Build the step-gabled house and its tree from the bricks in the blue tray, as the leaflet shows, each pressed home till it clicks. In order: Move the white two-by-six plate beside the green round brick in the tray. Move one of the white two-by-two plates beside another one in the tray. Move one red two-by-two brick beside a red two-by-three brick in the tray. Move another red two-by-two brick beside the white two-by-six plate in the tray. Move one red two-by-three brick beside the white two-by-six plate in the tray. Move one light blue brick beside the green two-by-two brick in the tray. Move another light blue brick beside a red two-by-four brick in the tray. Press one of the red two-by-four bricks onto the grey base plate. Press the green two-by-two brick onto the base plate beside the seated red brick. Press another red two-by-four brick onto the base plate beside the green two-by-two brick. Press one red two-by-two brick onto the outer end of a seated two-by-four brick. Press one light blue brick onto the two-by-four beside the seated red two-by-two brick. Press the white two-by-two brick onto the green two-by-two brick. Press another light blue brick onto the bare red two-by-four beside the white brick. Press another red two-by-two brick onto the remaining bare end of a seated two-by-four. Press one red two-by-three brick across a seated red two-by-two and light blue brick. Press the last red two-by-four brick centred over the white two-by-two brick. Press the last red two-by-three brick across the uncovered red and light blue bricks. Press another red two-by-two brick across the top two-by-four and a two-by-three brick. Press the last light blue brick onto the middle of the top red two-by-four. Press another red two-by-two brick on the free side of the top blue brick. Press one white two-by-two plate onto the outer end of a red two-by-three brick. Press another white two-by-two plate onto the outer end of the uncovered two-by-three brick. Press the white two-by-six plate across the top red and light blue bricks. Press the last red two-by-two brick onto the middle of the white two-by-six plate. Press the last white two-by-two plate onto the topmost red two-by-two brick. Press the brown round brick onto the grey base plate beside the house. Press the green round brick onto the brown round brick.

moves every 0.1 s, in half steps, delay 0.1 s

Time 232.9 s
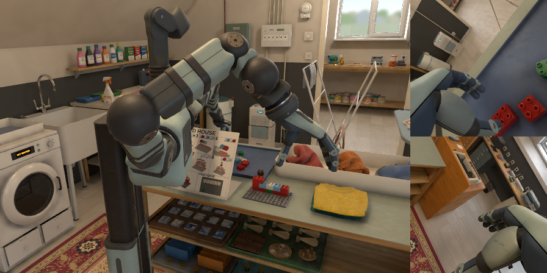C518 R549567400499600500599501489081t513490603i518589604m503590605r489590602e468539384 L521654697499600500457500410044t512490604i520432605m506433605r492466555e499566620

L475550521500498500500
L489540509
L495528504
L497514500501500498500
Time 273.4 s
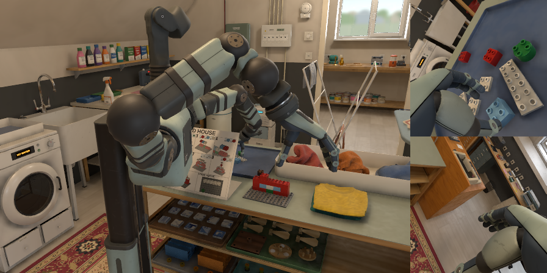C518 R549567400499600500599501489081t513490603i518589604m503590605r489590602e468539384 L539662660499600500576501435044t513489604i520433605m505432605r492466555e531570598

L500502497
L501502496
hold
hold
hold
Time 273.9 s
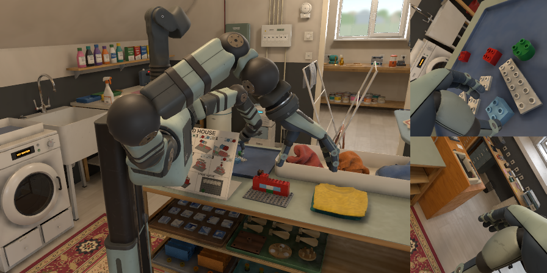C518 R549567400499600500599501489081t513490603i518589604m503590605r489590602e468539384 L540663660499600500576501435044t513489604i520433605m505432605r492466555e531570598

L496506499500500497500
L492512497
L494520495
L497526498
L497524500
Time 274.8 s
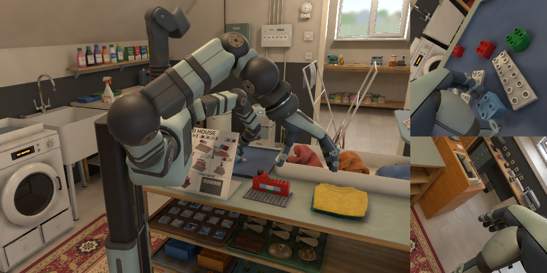C518 R549567400499600500599501489081t513490603i518589604m503590605r489590602e468539384 L539670659500600500576500435044t513489604i520433605m505432605r492466555e531575598

hold
hold
Lt500496500i500503500m500504500
Lt500495500i500505500m500505500
Li500505500m500505500
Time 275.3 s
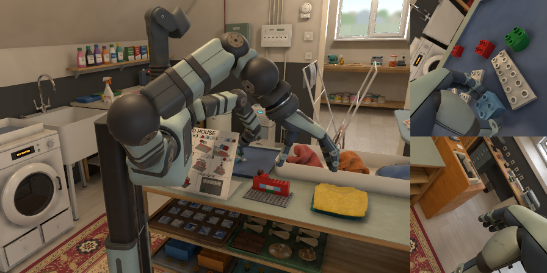C518 R549567400499600500599501489081t513490603i518589604m503590605r489590602e468539384 L539670659500600500576500435039t513487604i520435605m505435605r492466555e531575598

Lt500496500i500505500m500505500
Lt500497500i500505500m500505500
Lt500497500i500505500m500505500
Lt500497500i500505500m500505500
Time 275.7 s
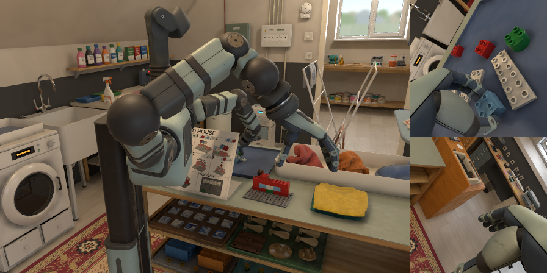C518 R549567400499600500599501489081t513490603i518589604m503590605r489590602e468539384 L539670659500600500576500435030t513483604i520441605m505441605r492466555e531575598

Lt500501500i500503500m501500500
Lt500494499i500503499m500503499
L498502499t501486497i499505498m500505497r500500498
Lt501480496i499508498m499508497
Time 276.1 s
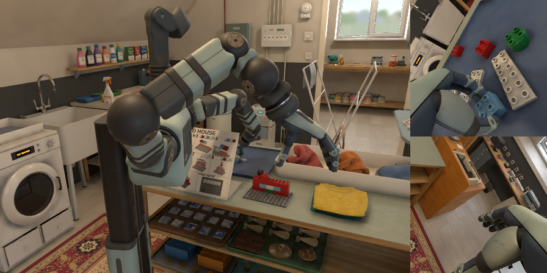C518 R549567400499600500599501489081t513490603i518589604m503590605r489590602e468539384 L539670659500600500576500435028t513483604i520442605m505442605r492466555e531575598

Li499508498r500500497
Lt501482496i499509498m500509498
Lm500509497r500500498
Lr500500498
Lr500500498
hold
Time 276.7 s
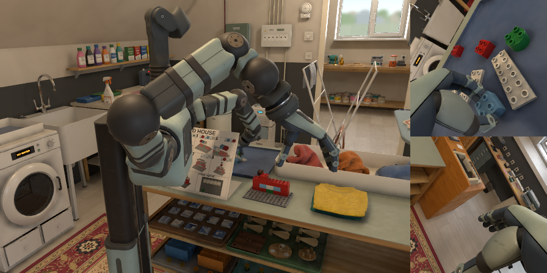C518 R549567400499600500599501489081t513490603i518589604m503590605r489590602e468539384 L539670659500600500576500435026t513481604i520442605m505442605r492466550e531575598

L497496500r500499498
L497484500
L502464497500506500500
L509442491501516498500r500499498
L522428479501526498500
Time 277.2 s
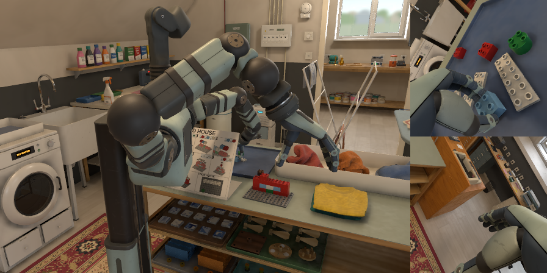C518 R549567400499600500599501489081t513490603i518589604m503590605r489590602e468539384 L539664659500600500574500432026t513481604i520442605m505442605r492465549e530567598

L540428462500534500500
L551438443500538500500
L554454428500538500500
L551466419500538500500
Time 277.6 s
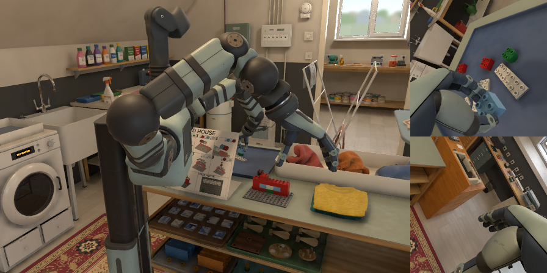C518 R549567400499600500599501489081t513490603i518589604m503590605r489590602e468539384 L548650650501600500554500416026t513481604i520442605m505442605r492465547e531551589

L546476412500538500500
L542484407498538499500
L536490405498538499500
L531494402500538500500
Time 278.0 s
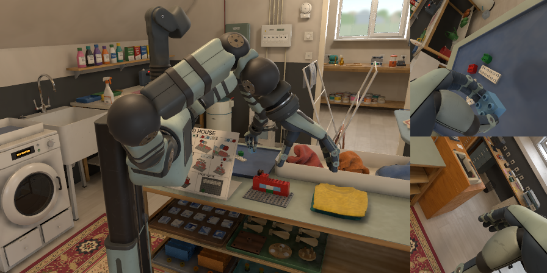C518 R549567400499600500599501489081t513490603i518589604m503590605r489590602e468539384 L559645631501600500528500404026t513481604i520442605m505442605r492465547e532542578

L528496399500538500500
L525498400498538499500
L521500399498538499500
L519502398500538500500
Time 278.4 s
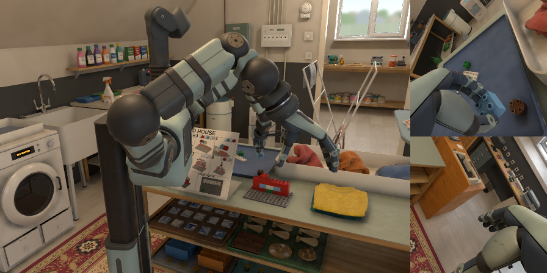C518 R549567399499600500599501489081t513490603i518589604m503590605r489590602e468539384 L565643609502600500499500400026t513481604i520442605m505442605r492465547e533537566

L516502398500538500500
L515504400498538499500
L512502405498536499500
L509506415498532499500
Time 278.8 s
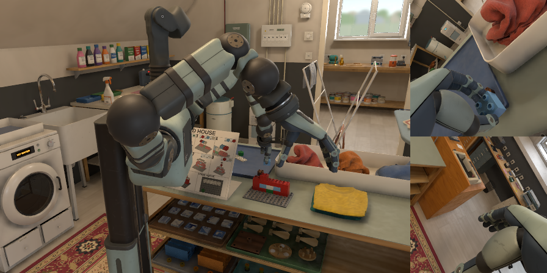C518 R549567399499600500599501489081t513490603i518589604m503590605r489590602e468539384 L569643587502600500471500404026t513481604i520442605m505442605r492465547e533535554

L506514430498526499500
L503520455498518499500
L502522477500512500500
L500516493500508500500
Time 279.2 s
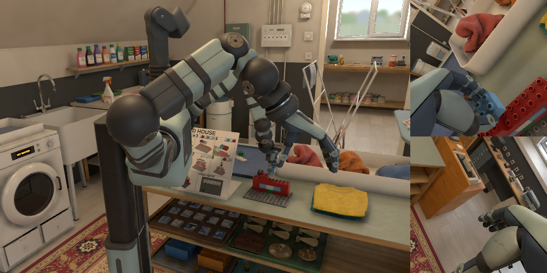C518 R549567399499600500599501489081t513490603i518589604m503590605r489590602e468539384 L570646573502600499455500411026t513481604i520442605m505442605r492465547e534537547

L498510499
hold
hold
hold
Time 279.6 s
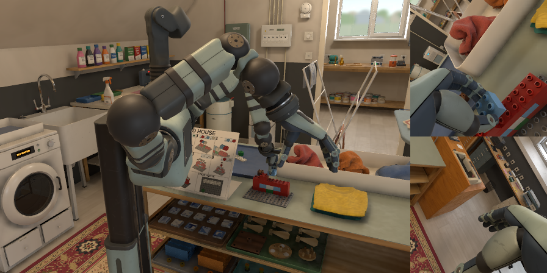C518 R549567399499600500599501489081t513490603i518589604m503590605r489590602e468539384 L570648572502600499453501412026t513481604i520442605m505442605r492465547e535537547

hold
hold
L499502504
L498502506
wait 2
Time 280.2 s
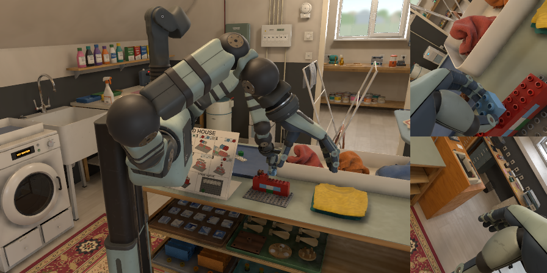C518 R549567399499600500599501489081t513490603i518589604m503590605r489590602e468539384 L570648573502600499453501412026t513481604i520442605m505442605r492465547e535537547

hold
L497508500500500503500
L497514498
L497520498500502503500
L497522500
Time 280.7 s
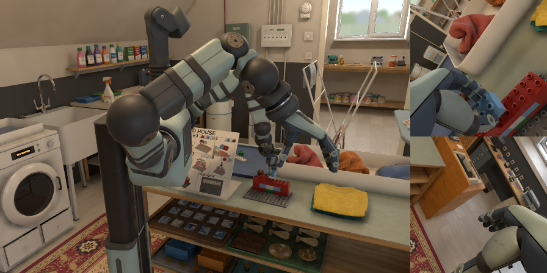C518 R549567399499600500599501489081t513490603i518589604m503590605r489590602e468539384 L570650572500600500452500412026t513481604i520442605m505442605r492465547e536539547

L499518502
L499514502
L498514503
L496514502
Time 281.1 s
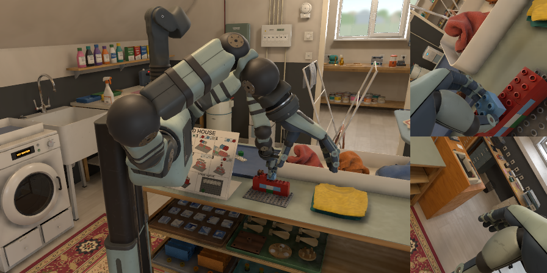C518 R549567399499600500599501489081t513490603i518589604m503590605r489590602e468539384 L570653572500600500452500412026t513481604i520442605m505442605r492465547e538542546

hold
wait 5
L497504500
hold
hold
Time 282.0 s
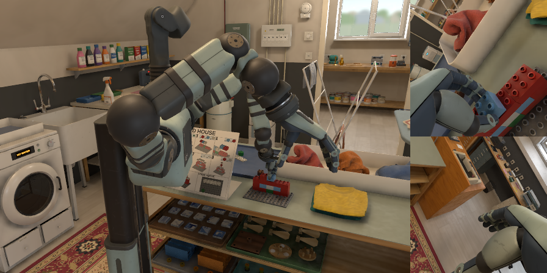C518 R549567399499600500599501489081t513490603i518589604m503590605r489590602e468539384 L570654572500600500452500412026t513481604i520442605m505442605r492465547e538543546

L497510500t502474491i499513496m500512496r500499500
L497516500t502472490i499515496m500513496
L497520500t502471489i498516495m500514495
L497522500
Lm499515495
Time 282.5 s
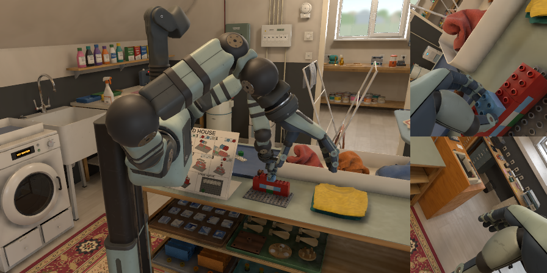C518 R549567399499600500599501489081t513490603i518589604m503590605r489590602e468539384 L570655572501600500452501412025t513481604i520443605m506442605r492464547e539544546

hold
L499512502t503471490
L499504502
hold
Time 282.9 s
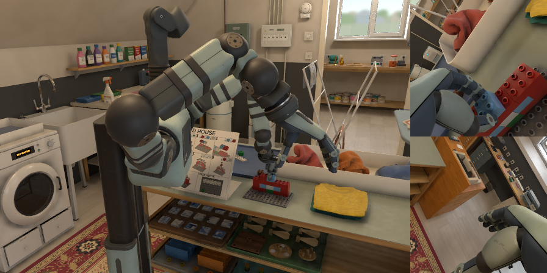C518 R549567399499600500599501489081t513490603i518589604m503590605r489590602e468539384 L570655572501600500452500412026t513481604i519443605m506443605r492464547e539544546

hold
hold
L497504500t502477493i499512497m499511496
L499504502t501492498i500504499m500504499
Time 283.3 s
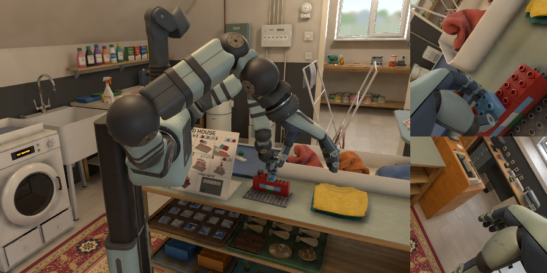C518 R549567399499600500599501489081t513490603i518589604m503590605r489590602e468539384 L570655572500600500452500412026t513482604i520443605m506443605r492464547e539544546

L499502502t500501500i499500500m501500500
Li500499500m500499500
Lt500501500
L499498502i500499500m500499500
L498488503t500502500i500497500m500497500
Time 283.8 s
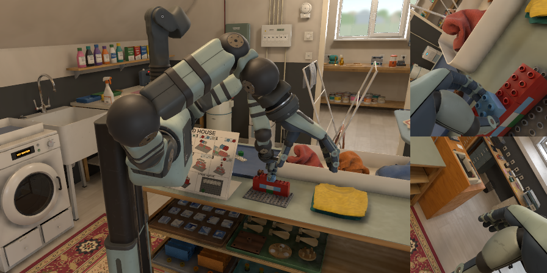C518 R549567399499600500599501489081t513490603i518589604m503590605r489590602e468539384 L570655572500600500452500412030t513484604i520441605m506441606r492464547e538543546

L498478506t500505500i500493500m500492500r500501502
L501468526t500507500i500491500m500491500r500501504
L504464550t500504500i500494500m499494500r500501504
L506476581r500501505
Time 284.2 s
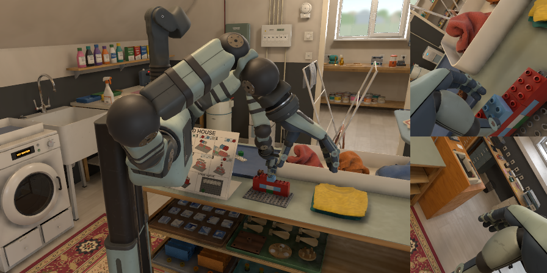C518 R549567399499600500599501489081t513490603i518589604m503590605r489590602e468539384 L570649576500600500452500412043t512489604i519434605m506433606r492465550e535537550

L507490603r500501504
L503500613t500499500r500501504
L497502614
L493502613
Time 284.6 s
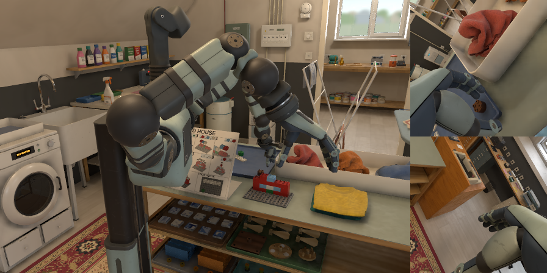C518 R549567399499600500599501489081t513490603i518589604m503590605r489590602e468539384 L571647597500600500452500412044t512489604i519433605m505432606r492466555e533537567

L488500612
L481500609
L476502609
L472502608
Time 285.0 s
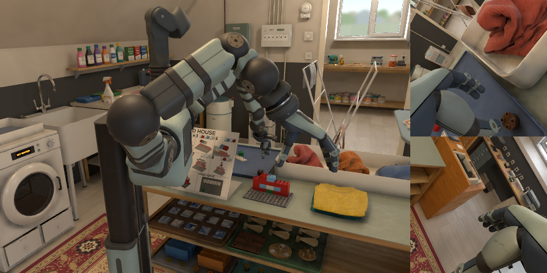C518 R549567399499600500599501489081t513490603i518589604m503590605r489590602e468539384 L568646624500600500452500412044t512489604i519433605m505432606r492466555e528539582

L466502606500502500500
L460500604
L454500602
L449500599
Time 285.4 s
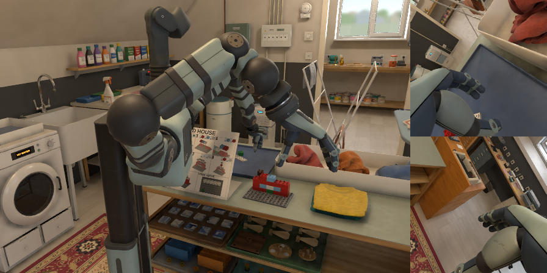C518 R549567400499600500599501489081t513490603i518589604m503590605r489590602e468539384 L561646645499600500451499413044t512489604i519433605m505432606r492466555e521542595

L446502596
L439504594
L436506589
L431512586
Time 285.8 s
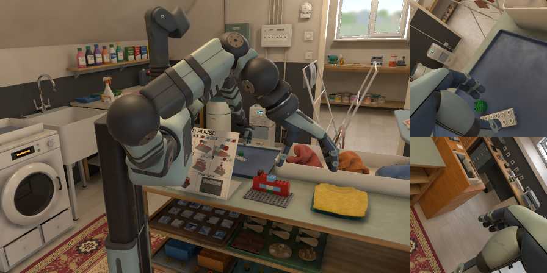C518 R549567400499600500599501489081t513490603i518589604m503590605r489590602e468539384 L549647666499600500451499413044t512489604i519433605m505432606r492466555e512548606

L429520582
L432532574501502498500
L438542562
L453548545
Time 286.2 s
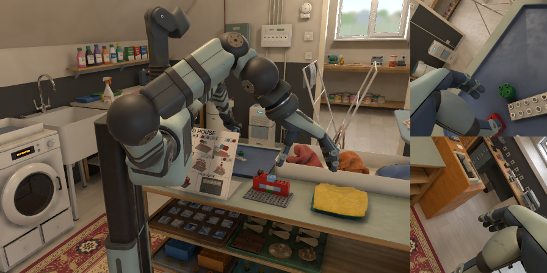C518 R549567400499600500599501489081t513490603i518589604m503590605r489590602e468539384 L535652683500600500450500413044t512489604i519433605m505432606r492466555e504558616

L469548527
L485540511
L493528503
L498516499
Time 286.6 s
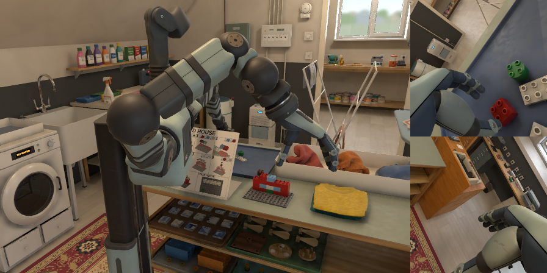C518 R549567400499600500599501489081t513490603i518589604m503590605r489590602e468539384 L529662688500600500450500413044t512489604i519433605m505432606r492466555e500566619

hold
L498500499
hold
L498502499
L498510499
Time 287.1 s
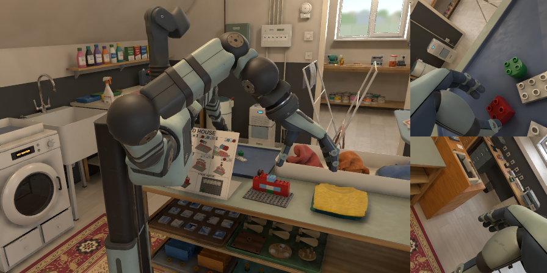C518 R549567400499600500599501489081t513490603i518589604m503590605r489590602e468539384 L529663688500600500451500413044t512489604i519433605m505432606r492466555e500567620

L497518500
L497526500
L497530500
L497524500
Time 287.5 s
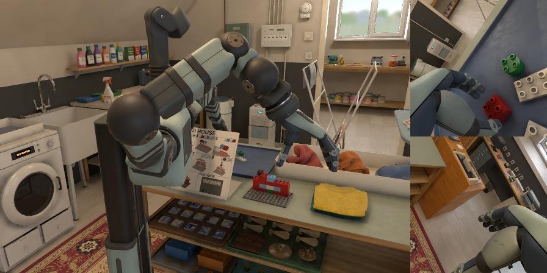C518 R549567400499600500599501489081t513490603i518589604m503590605r489590602e468539384 L529667688500600500451500413044t512489604i519433605m505432606r492466555e498571621

L498516499
L501508498
hold
hold
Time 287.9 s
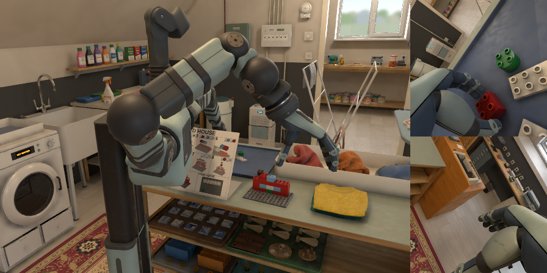C518 R549567400499600500599501489081t513490603i518589604m503590605r489590602e468539384 L529670689500600500451500413044t512489604i519433605m505432606r492466555e498573621

hold
hold
hold
L500500497
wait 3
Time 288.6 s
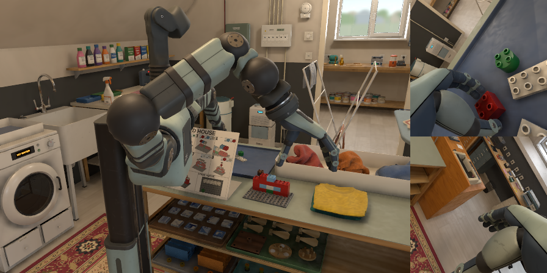C518 R549567400499600500599501489081t513490603i518589604m503590605r489590602e468539384 L529670688500600500451500413044t512489604i519433605m505432606r492466555e498573621

Lt500497500i500503500m500504499
Lt500495500i500505500m500506499
hold
Lt500496500i500505500m500505500
Lt500496500i500505500m500504500
Li500505500m500504500
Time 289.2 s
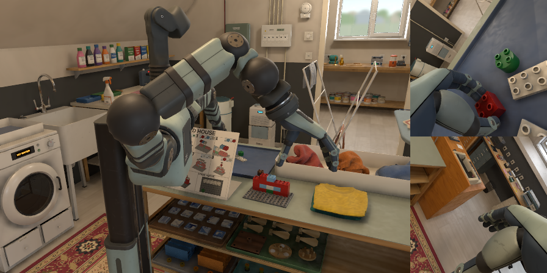C518 R549567400499600500599501489081t513490603i518589604m503590605r489590602e468539384 L529670688500600500451500413033t513484604i519438605m505439605r492466555e498573621

Lt500496500i500505500m500504500
Lt500499500i500501500m501500500
Lt501493499i500503499m500502499r500500499
Lt501485497i500506498m500505498r500500497
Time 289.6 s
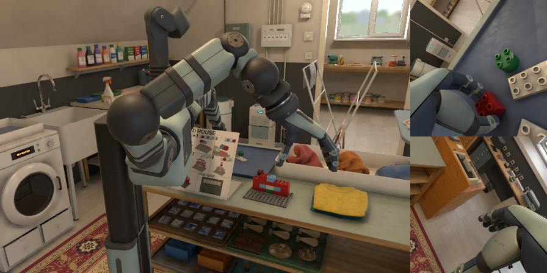C518 R549567400499600500599501489081t513490603i518589604m503590605r489590602e468539384 L529670688500600500451500413029t513483605i520441606m505441605r492466555e498573621

Lt502481495i499509497m499508497
hold
Lt501482495i499510497m500509497r500500498
Lr500500498
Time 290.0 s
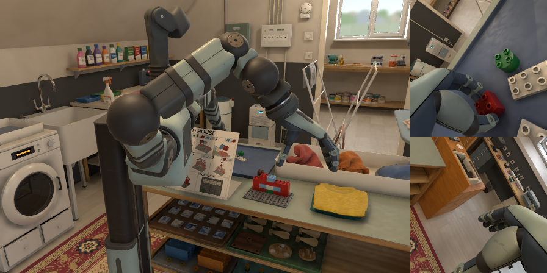C518 R549567400499600500599501489081t513490603i518589604m503590605r489590602e468539384 L529670688500600500451500413026t513481604i520442605m505441605r492466552e498573621

Lr500500498
Li499510498r500500498
hold
L498496499t502482495r500499498
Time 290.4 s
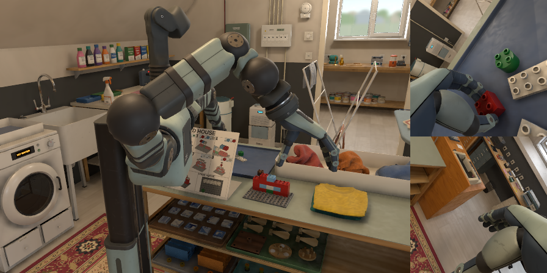C518 R549567400499600500599501489081t513490603i518589604m503590605r489590602e468539384 L529670688500600500451500413026t512481604i520442605m506441605r492466550e498573621

L498484499
L504466495
L507444490r500499498
L515430476
